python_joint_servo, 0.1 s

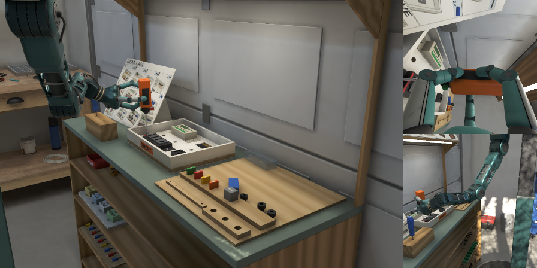R joints -63 33 66 -52 -80 106, 514 338 1024, 87 -50 -1, -22 -40 89, 42, tips 0 -23 148, 19 11 148, -37 21 153. Torso joints 715. Base. Camera -148 -1057 1389, 52 79 -32, 83 -56 -1
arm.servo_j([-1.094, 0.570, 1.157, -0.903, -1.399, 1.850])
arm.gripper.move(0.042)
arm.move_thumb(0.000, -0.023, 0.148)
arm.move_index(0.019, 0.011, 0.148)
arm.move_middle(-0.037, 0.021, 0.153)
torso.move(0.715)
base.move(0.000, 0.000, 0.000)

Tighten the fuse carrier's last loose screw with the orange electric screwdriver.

arm.servo_j([-1.091, 0.567, 1.143, -0.893, -1.388, 1.865])
arm.gripper.move(0.027)
arm.move_thumb(0.000, -0.021, 0.147)
arm.move_index(0.012, 0.007, 0.145)
arm.move_middle(-0.011, 0.006, 0.144)
